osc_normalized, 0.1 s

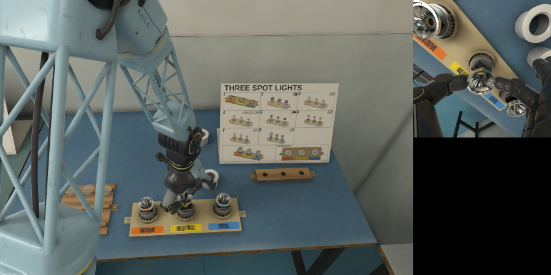R 471 -184 88, 0 -1 -100, 70 -72 1, 40, tips 0 -34 158, 30 94 176, 0 29 160, -30 95 176. Base. Camera -16 -194 873, 69 -7 -72, -8 -100 2

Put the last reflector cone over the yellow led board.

[0.002, 0.002, -0.016, 0.000, 0.000, 0.000, 0.67, 0.000, 0.000, 0.000, 0.000, 0.000, 0.000, 0.000, 0.000, 0.000, 0.000, 0.000, 0.000, 0.000, 0.000, 0.000]
